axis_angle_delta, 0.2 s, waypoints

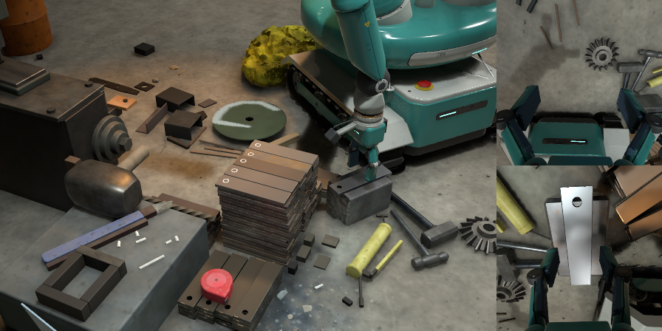R 328 -334 124, 0 -1 -100, -99 -11 0, 54. L 571 -39 285, 0 0 -100, 0 -100 0, 96. Camera 1208 -979 929, -74 30 -60, 39 92 -3

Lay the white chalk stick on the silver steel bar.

right position: 0.6 -4.0 7.9; rotation: -0.98 -0.13 0.17 7.7
left position: 0.0 0.0 0.0
